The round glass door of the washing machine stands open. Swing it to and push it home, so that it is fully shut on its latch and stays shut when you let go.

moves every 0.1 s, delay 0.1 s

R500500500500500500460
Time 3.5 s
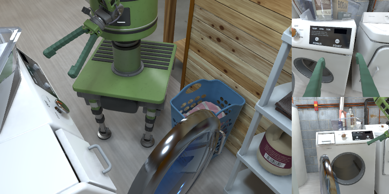C542 R416661476436545438427486566140e463540479

R504499497500500500460
R512498493500499500460
R522497487501498499500
R531495481502498498460
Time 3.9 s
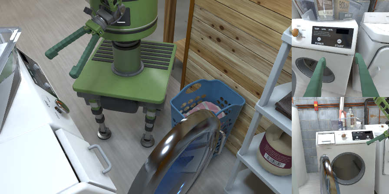C542 R420661473436545437426486566130e467539479

R539494477502497498460
R544493475502496498460
R545492473502496498460
R546492473503496497460
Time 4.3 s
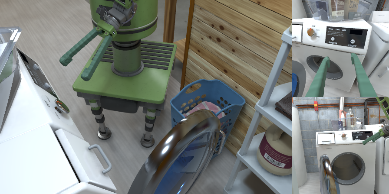C542 R440657461441549435422487561090e494525485

R546492473503495497460
R545492473503495497460
R545493472503495496460
R546493472503494496460
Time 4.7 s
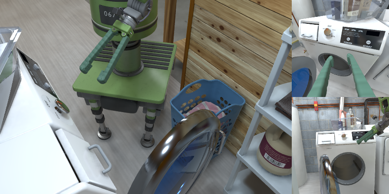C542 R460654449448554434417488555054e506513494

R546493473503494496460
R546493473503494496460
R546494473503494497464
R546494472503494496500
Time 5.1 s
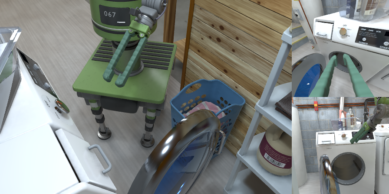C542 R478651438455559432413489548022e511507500

R546495472503494496500
R545495473503494496500
R546497473503493496500
R546498473503493496500
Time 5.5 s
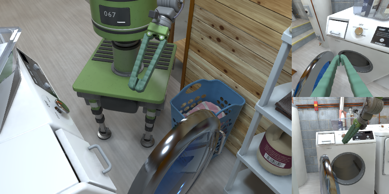C542 R501649424465564432408492539000e516504506

R547500473502494496500
R547501473502494497500
R547503473502494497500
R546505474502494496500
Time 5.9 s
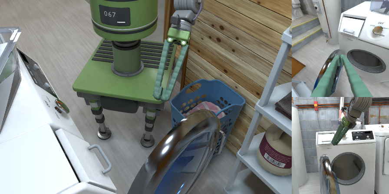C542 R519649414472568432406494532000e520506506

R546509474502494496500
R546513474502494497500
R544519476502495497500
R541524478502495497500
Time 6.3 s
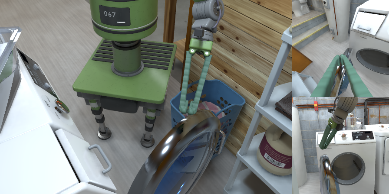C542 R542656401481572433403497524000e527517502

R537531481501496497500
R533538485501497497500
R525542490500497498500
R516542494
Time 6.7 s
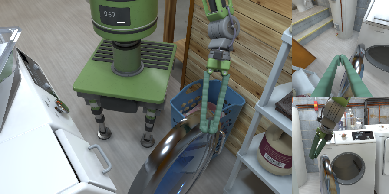C542 R556669395485574434402499521000e532530499

R509535497
R505525499
R501514500
R500505500
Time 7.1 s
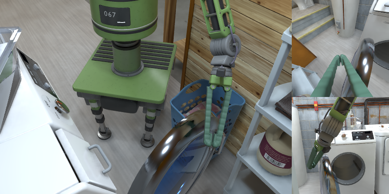C542 R559682394486573433402500520000e536544496

hold
hold
R497500505500499500500
R493500510501498500500
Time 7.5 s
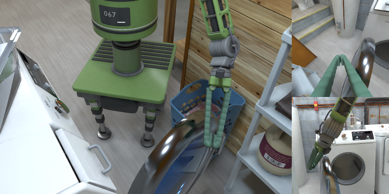C542 R559683394487573433402500519000e536545496

R489500515501497500500
R485500520501496500500
R480500525502497500500
R473501529503498500500
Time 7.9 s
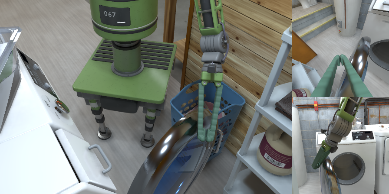C542 R553683403491574434401500514000e533537497

R468501530502500500500
R463501530502502500500
R460501529503504500500
R459500526503506500500
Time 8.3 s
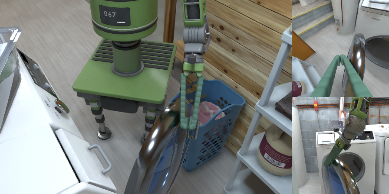C542 R537683416491576436401500515000e528529496

R459501524502507500500
R457501522502507500500
R455501520502507500500
R454500518502507501500
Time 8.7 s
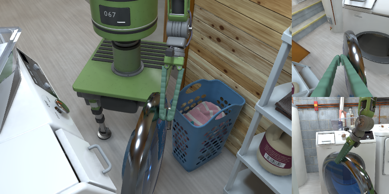C542 R518683427485578439403501525000e521524494

R455500515502508501500
R454500513502508500500
R455500509501508500500
R456500507500509501500
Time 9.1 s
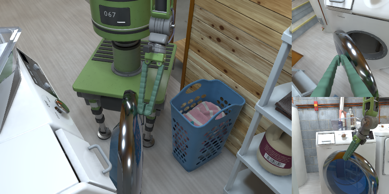C542 R498683432479580443406501535000e511522491

R459500504500509501500
R461500501501508501500
R463500499501508501500
R466500498500508500500
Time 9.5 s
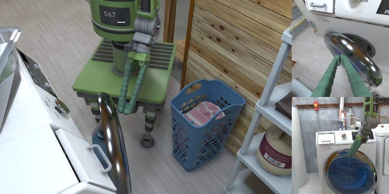C542 R483683433473580446411500545000e503521489

R469500497500507500500
R471500496500506501500
R473500495499505501500
R476500495499505501500
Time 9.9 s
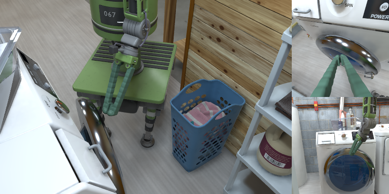C542 R469683432468580449416500554000e494521487

R478500495500504501500
R481500495500503501500
R483500495499503501500
R486500495499503500500
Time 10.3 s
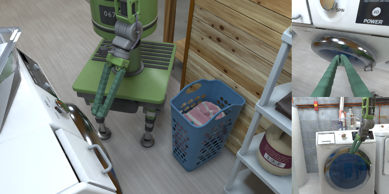C542 R459683429464579451419500559000e487522485

R488500496500503500500
R489500497
R491500496500502501500
R492500496
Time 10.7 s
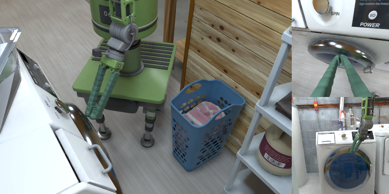C542 R454683428462579452421500562000e484523484

R492500496499502500500
R489500495
R488500495
hold
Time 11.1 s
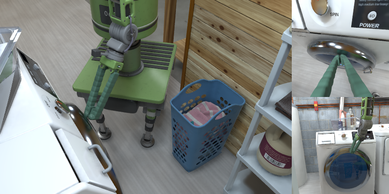C542 R454683428462579452422500562000e484523484

hold
R494499499
R501498504499502501540
R514494511500501501540
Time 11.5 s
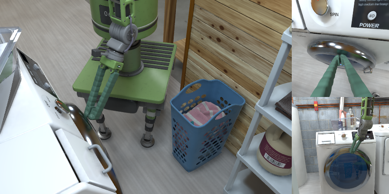C542 R454683428461579452423500563000e485523485

R527491518500500500540
R533488521500500500540
R534486522500500500540
R532484520500500500540
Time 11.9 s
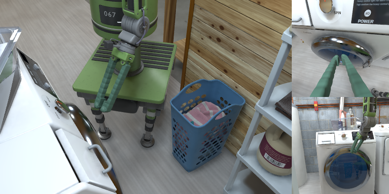C542 R467678437461578452422500563018e497517489

R528485518501500500540
R520488513501500500540
R513492508501500500540
R506496504500501500540
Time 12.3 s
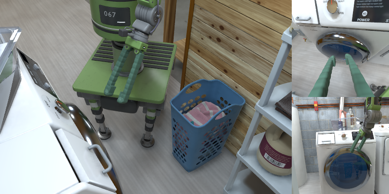C542 R476672443461579452422500563050e504512494

R501499501500501500540
R500501500500500500540
R500500500500500500540
R500500500500500500540
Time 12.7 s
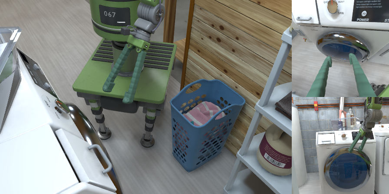C542 R477672443461578452423500563086e505511495

R500500500500500500540
R500500500500500500540
R500500500500500500532
hold
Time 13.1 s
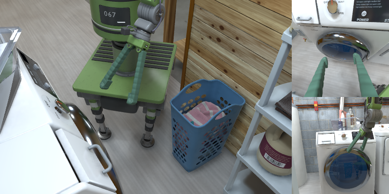C542 R477672443461578452423500563122e505511495

hold
hold
hold
hold
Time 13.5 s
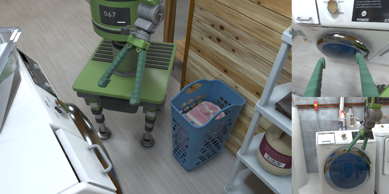C542 R477672443461578452423500563140e505511495

hold
hold
hold
hold
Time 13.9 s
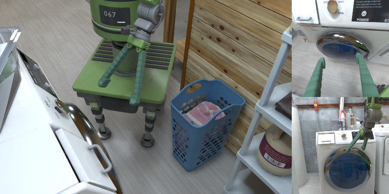C542 R477672443461578452423500563140e505511495

hold
hold
hold
hold
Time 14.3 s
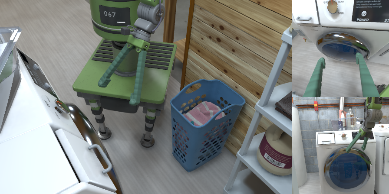C542 R477672443461578452423500563140e505511495

hold
hold
hold
hold
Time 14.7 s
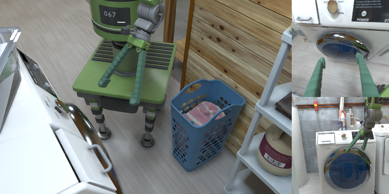C542 R477672443461578452423500563140e505511495

done
